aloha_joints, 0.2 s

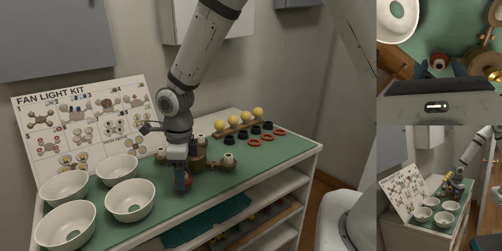R joints 0 25 123 0 32 156, 494 -1 51, 0 0 -100, 40 -92 0, 60. Torso joints 491. Base. Camera 216 378 429, 49 -76 -43, -85 -52 -7
[0.003, 0.440, 2.140, 0.005, 0.561, 2.721, 0.54, 0.491, 0.000, 0.000, 0.000]

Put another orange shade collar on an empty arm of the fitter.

[0.003, 0.411, 2.136, 0.005, 0.592, 2.721, 0.54, 0.491, 0.000, 0.000, 0.000]
